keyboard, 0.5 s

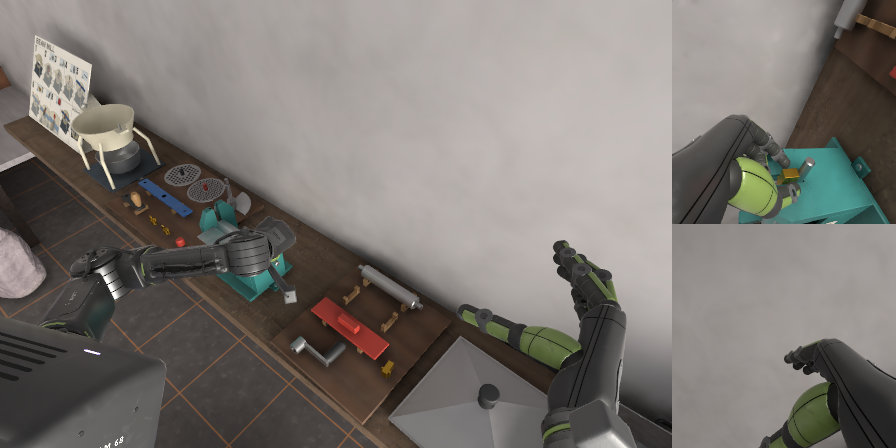R 167 350 280, -40 19 90, 87 -22 44, 96, tips 15 -12 123, 21 106 124, 4 106 125, -13 107 122, -28 104 102. L -172 713 674, -42 80 43, -66 6 -75, 9, tips 14 -30 124, 15 -64 125, 7 -44 66, -10 -42 59, -22 -40 53. Camera 837, -2 68 73, 100 3 0

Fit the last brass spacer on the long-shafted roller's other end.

L> d19 r17 s17 k2 e3 middle 0 0 5 ring 0 2 4 little 1 1 4
